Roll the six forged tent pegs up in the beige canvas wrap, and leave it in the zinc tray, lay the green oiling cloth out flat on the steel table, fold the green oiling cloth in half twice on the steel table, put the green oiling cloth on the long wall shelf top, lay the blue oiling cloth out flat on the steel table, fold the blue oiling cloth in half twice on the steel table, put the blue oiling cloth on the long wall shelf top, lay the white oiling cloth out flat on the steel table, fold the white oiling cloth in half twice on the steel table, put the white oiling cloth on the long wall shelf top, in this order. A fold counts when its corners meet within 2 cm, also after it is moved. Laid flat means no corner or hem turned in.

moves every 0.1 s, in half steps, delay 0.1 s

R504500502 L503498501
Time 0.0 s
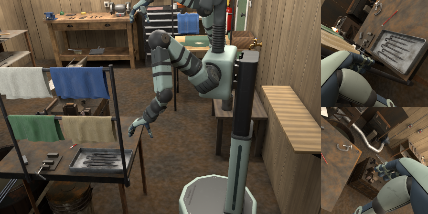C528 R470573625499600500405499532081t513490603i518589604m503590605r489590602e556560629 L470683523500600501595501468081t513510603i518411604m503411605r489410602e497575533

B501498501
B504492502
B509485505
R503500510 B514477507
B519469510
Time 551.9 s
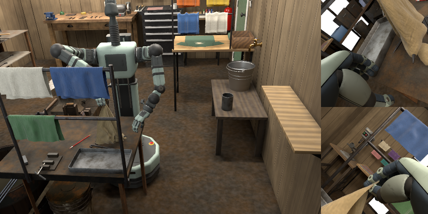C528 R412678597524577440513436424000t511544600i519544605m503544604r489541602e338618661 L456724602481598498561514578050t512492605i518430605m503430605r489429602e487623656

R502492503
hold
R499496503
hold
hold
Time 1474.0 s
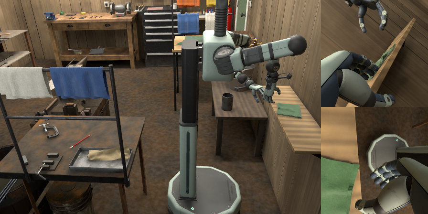C528 R656680601561571536439571464045t513511605i517568606m503568606r489569602e642590545 L651704641532576444463564567050t513492605i517430605m504430606r490429602e636631718

R498504497497500502500
R499510494496500505500t500498500i500502500m500502500r500502500
R501520490493500513500
R503530485490500519500
R504538482487500521500t500496500i500503500m500503500r500503500
R505540484484500525500t500498500i500501500m500501500r500501500
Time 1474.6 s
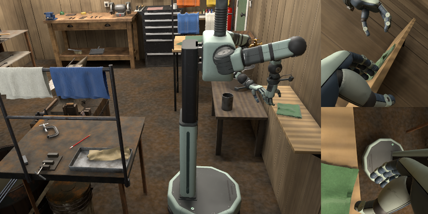C528 R657685599554578532433563461048t513509605i517570606m503570605r489570602e643592547 L651704641532576444463564567050t513492605i517430605m504430606r490429602e636631718

R506538485484500528500t500495500i500504500m500504500r500504500
R505536488485500527500t500498500i500502500m500502500r500502500
R503532489484500525500t500495500i500505500m500505500r500505500
R502528492484500525500t500496500i500504500m500504500
R502524496489500518500
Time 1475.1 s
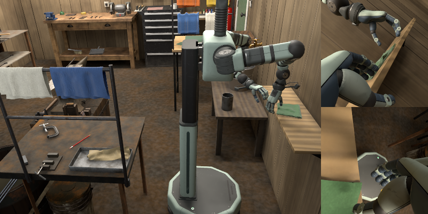C528 R658696596531593518420536453059t513504605i517575606m503575606r489576602e647600560 L651704641532576444463564567050t513492605i517430605m504430606r490429602e636631718

R502524499494500510500
R501522497496500505500
R499520498498500504500
R499514498
R499510498499500503500i500501500m500501500r500501500
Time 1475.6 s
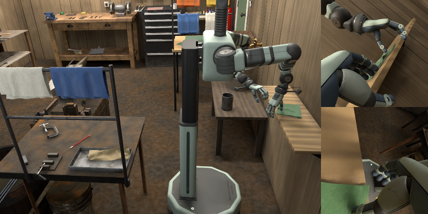C528 R658703595523596513417527451063t513501605i517577606m503577605r489577602e647605565 L651704641532576444463564567050t513492605i517430605m504430606r490429602e636631718

R501506497499500503500
R505502497t500499500i500501500m500501500r500502500
R507502496498500501500t501498500
R510502494t501498500i500502500m500502500
R510502494498500501500t501498500
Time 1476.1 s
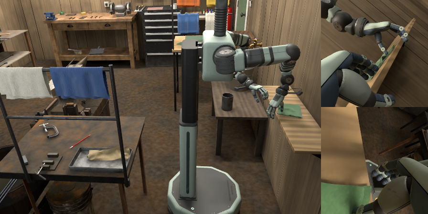C528 R659704595522597513416525451066t512500604i517578606m503578605r489579602e647606566 L651704641532576444463564567050t513492605i517430605m504430606r490429602e636631718

R509500492499502503500t502498500r501501500
R506500494
R504498495498500501500r500501500
R501492497
R499484498t501503501m500499500r500499500
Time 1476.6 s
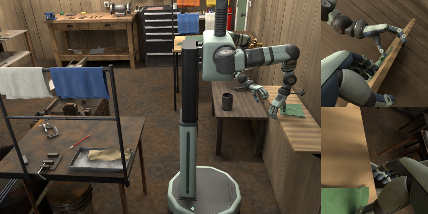C528 R662704594521597512416524451071t512497604i518580606m503580605r490580602e647606567 L651704641532576444463564567050t513492605i517430605m504430606r490429602e636631718

R495478498505500493500r500497500
R494474497510500485500t500508501i500497500m500498500r500495500
R490470494513500479500t500502500i500498500m500498500r500499500
R486464496515500473500t500502500i500497500m500495500r500497500
R484460500516500472500t500501500i500497500r500497500
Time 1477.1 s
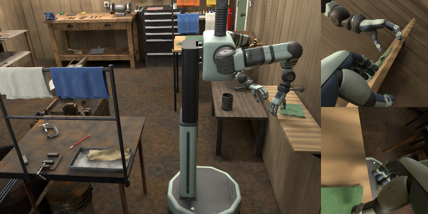C528 R661697594532593518420537453063t513502605i517578606m503578605r490577602e646599556 L651704641532576444463564567050t513492605i517430605m504430606r490429602e636631718

R482458501516500472500t500502500i500497500m500495500r500496500
R481454499516500472500i500497500m500496500r500496500
R479448500517500474500t500503500i500497500m500495500r500496500
R479450500515500478500t500501500i500497500r500497500
R481456499511500480500t500501500i500497500r500497500
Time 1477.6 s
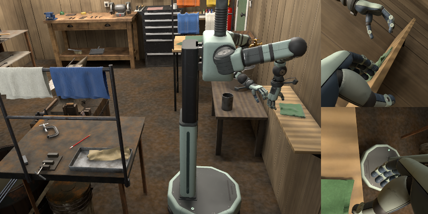C528 R658684595554578531433562461054t513505605i517573606m503570606r490571602e641590542 L651704641532576444463564567050t513492605i517430605m504430606r490429602e636631718

R487468501508500486500t500502500i500497500m500499500e488488479
R491480500505500493500i500496500
R495492498502500496500
hold
Rt500502500
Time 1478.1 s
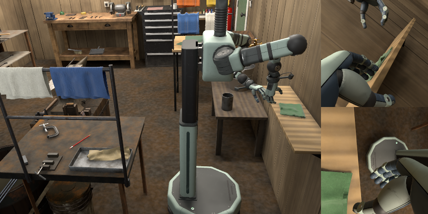C528 R656678595561571535439571464049t513507605i517568606m503569606r490569602e639588539 L651704641532576444463564567050t513492605i517430605m504430606r490429602e636631719

R499498498
hold
Rt500502500
Rt500500499i500499500m500499500 B499501499
Rt500505499i500496499m500497499 B496505494
Rt499499500i500501500m500500499 B490511486
Rt499501500i500502500m500501500 B484519477
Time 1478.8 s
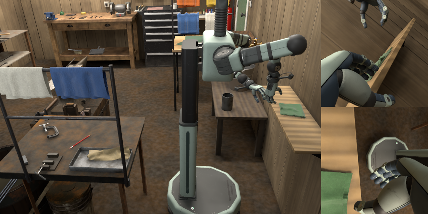C528 R655678595561571535438571465043t513511604i517566605m503567605r490569602e636588540 L650704641531577444464564567050t513492605i517430605m504430606r490429602e637631719

B477526468
Rt500501500 L494498506 B472533460
B467538453
B464543447
B461547442
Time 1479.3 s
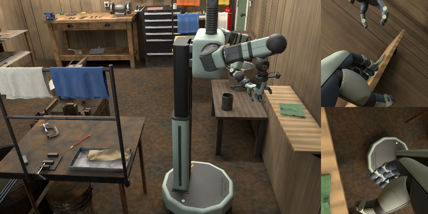C528 R638678601566571526434571474045t512510605i517568605m503568605r490569602e610587549 L640704647523577440474564572050t513492605i517430605m504430606r490429602e638631727

B459551439
B457553437
B456554435
B456554435
B456553436
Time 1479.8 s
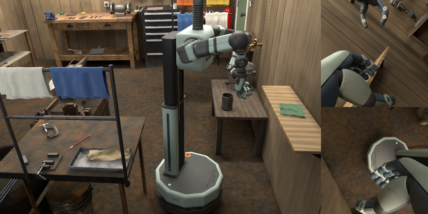C528 R615678614570571510430571490045t512511605i517568605m503568605r490569602e575588572 L627704659508576436491564576050t513492605i517430605m504430606r490429602e644631737

B458551439
B461547442
B465543447
B468538454
B473532461
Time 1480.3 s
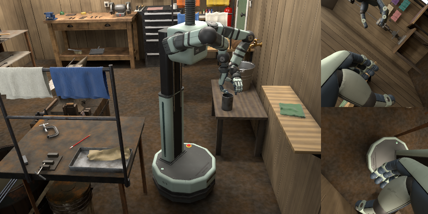C528 R596678632570571494429571505045t512511605i517568605m503568605r490569602e549588597 L618704673494576436507565576050t513492605i517430605m504430606r490429602e651631745

B478526468
B484518477
B490511486
B495503493
B491494490
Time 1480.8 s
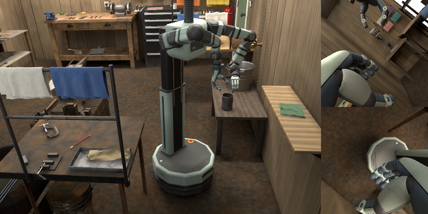C528 R589678641570571488430571511045t512511605i517568605m503568605r490569602e540588608 L615704679488576437514565575050t513492605i517430605m504430606r490429602e653631747

B481484480
B472478471
R482494505 B472478471
B482486481
hold
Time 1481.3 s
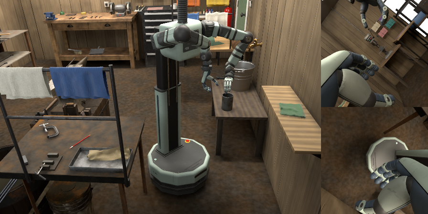C528 R567677638569570482432571517045t512511605i517568605m503568605r490569602e517587609 L596703674484577438521564574050t513492605i517430605m504430606r490429602e641631739

B500500500
B500501500
B499500498
B497498497
B496496496
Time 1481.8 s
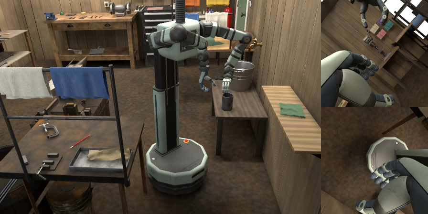C528 R569678638568571482431570518045t512511605i517568605m503568605r490569602e516588610 L598704673482576438521565574050t513492605i517430605m504430606r490429602e641631739

B495495495
B495496495
B495496494
B494495493
B493495493
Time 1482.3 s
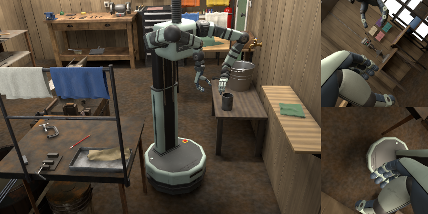C528 R563678637568571481432570519045t512511605i517568605m503568605r490569602e510588610 L592704673481576438522564573050t513492605i517430605m504430606r490429602e637631737

B493494493
B493494492
B492494492
B492494491
B492493491
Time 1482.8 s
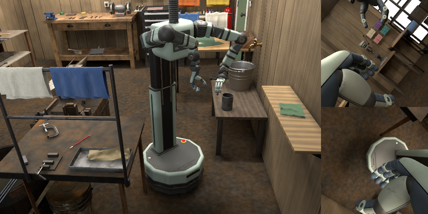C528 R555678637567571479432571521045t512511605i517568605m503568605r490569602e501588612 L585704672480577439524564573050t513492605i517430605m504430606r490429602e633631734

B492493491
B491493491
B491493491
B491493491
B492493491
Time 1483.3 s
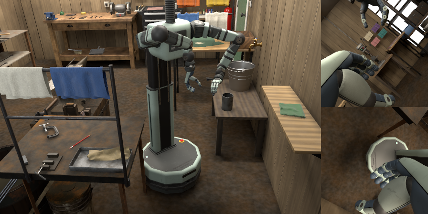C528 R547678637567571477433571523045t512511605i517568605m503568605r490569602e494588613 L579704671478576439527564572050t513492605i517430605m504430606r490429602e628631732

B492494491
B492494491
B492494492
B493494492
B493494493
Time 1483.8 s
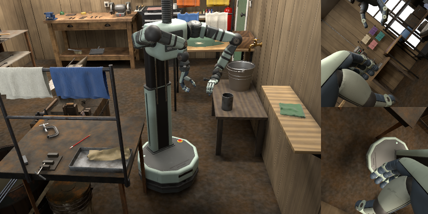C528 R538678638566571474434571526045t512511605i517568605m503568605r490569602e483588616 L571704670476576440529564571050t513492605i517430605m504430606r490429602e622631729

B494495493
B494495494
B495496494
B495496495
B496497495
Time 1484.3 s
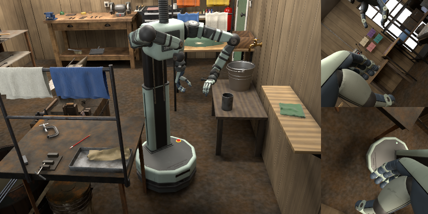C528 R532678638565571473435571527045t512511605i517568605m503568605r490569602e477588617 L566704669474576441531564570050t513492605i517430605m504430606r490429602e619631728

B496497496
B497498497
B498498498
hold
hold
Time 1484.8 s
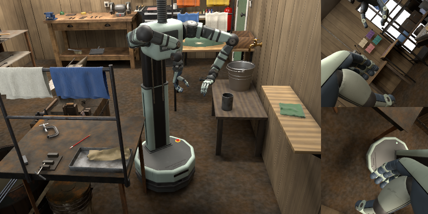C528 R529678638565571472435571528045t512511605i517568605m503568605r490569602e474588618 L563704669474576441532564570050t513492605i517430605m504430606r490429602e617631727

hold
hold
hold
hold
hold
hold
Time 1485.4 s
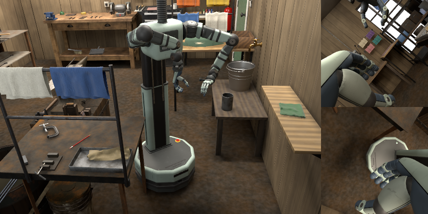C528 R529678638565571472435571528045t512511605i517568605m503568605r490569602e474588618 L563704669474576441532564570050t513492605i517430605m504430606r490429602e617631727

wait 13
B497501497
B485504489
B470508478
B459511469
B457512468
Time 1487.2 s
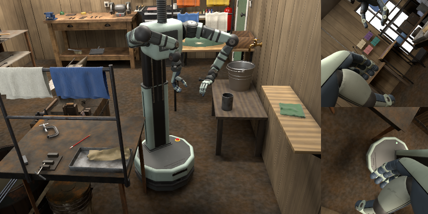C528 R525679641564571470436570531045t512511605i517568605m503568605r490569602e469588625 L560704671472577443534564569050t513492605i517430605m504430606r490429602e615631729

B464510473
B479506484
B492499493
B495489493
B489476485
